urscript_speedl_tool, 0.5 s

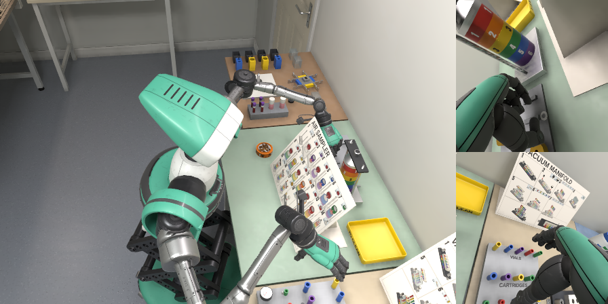R 266 940 481, 0 100 0, 97 0 -25, 96, tips 15 -12 123, 21 106 124, 4 106 125, -13 107 122, -28 104 102. L 453 1155 1104, 18 98 3, -36 3 93, 13, tips 17 -27 107, 17 -67 108, 7 -44 74, -10 -40 66, -21 -39 60. Base. Camera 1188, 1 72 69, 100 -2 0

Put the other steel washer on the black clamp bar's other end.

speedl(in_tool([0.000, 0.000, 0.000, 0.00, 0.00, 0.00]), a=5) # right
rq_move(0) # right
set_thumb([0.000, 0.000, 0.000]) # right
set_index([0.000, 0.000, 0.000]) # right
set_middle([0.000, 0.000, 0.000]) # right
set_ring([0.000, 0.000, 0.000]) # right
set_little([0.000, 0.000, 0.000]) # right
speedl(in_tool([-0.009, -0.003, 0.001, -0.06, 0.32, -0.05]), a=5) # left
rq_move(220) # left
set_thumb([0.000, 0.000, 0.000]) # left
set_index([0.000, 0.000, 0.000]) # left
set_middle([0.000, 0.000, 0.000]) # left
set_ring([0.000, 0.000, 0.000]) # left
set_little([0.000, 0.000, 0.000]) # left
set_base([0.000, 0.000, 0.000])
